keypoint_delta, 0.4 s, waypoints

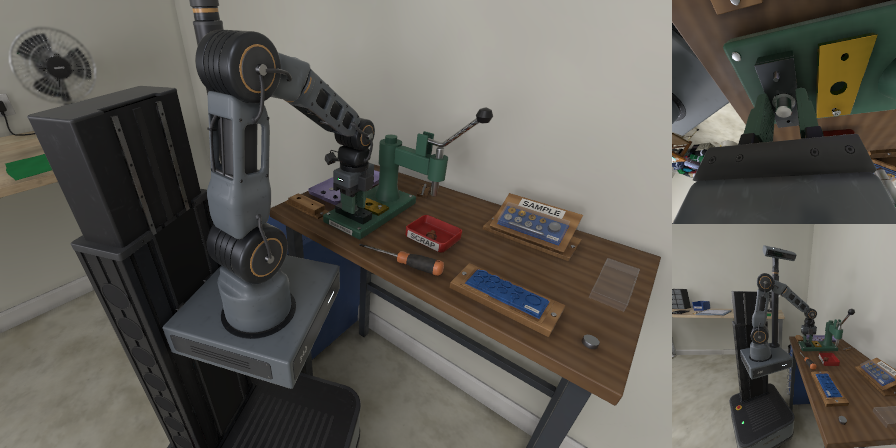R 39 446 808, 0 100 0, 69 0 73, 30. Base. Camera 1345, -1 53 85, 100 1 0

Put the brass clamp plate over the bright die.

R503480501486500490511499516 B500500500
